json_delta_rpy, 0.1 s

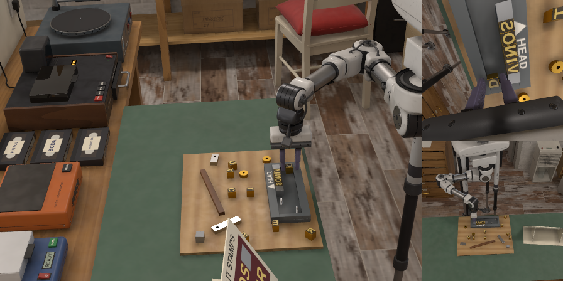R 517 -177 45, 0 0 -100, 97 -24 0, 28. Base. Camera 1080 1266 1150, -19 -81 -55, -96 26 -5

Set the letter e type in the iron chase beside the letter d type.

{"arm": {"position": {"x": 1.5, "y": 1.7, "z": 8.0}}}
